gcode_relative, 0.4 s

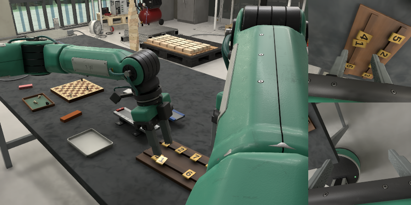R 576 -386 999, 0 0 -100, 0 -100 0, 110. L 634 -90 867, 13 -22 -97, 92 39 3, 46. Camera 255 -604 1297, 51 74 -44, 81 -58 -2

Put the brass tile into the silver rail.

T2 G91 G1 X0.1 Y-5.4 Z-30.0 A0.0 B0.1 C0.0 S41.3
